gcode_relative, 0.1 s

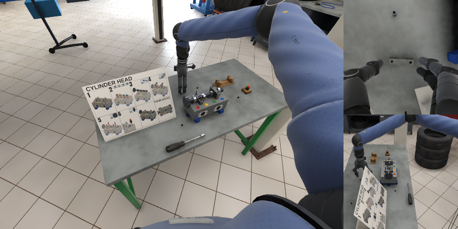R 941 -256 867, -2 0 -100, -99 14 2, 88, tips 0 -56 176, 15 54 178, -15 54 178. Base. Head -12 49. Camera 135 -22 1539, 64 -13 -76, -21 -98 0

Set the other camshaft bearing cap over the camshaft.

G91 G1 X-0.5 Y0.9 Z-3.7
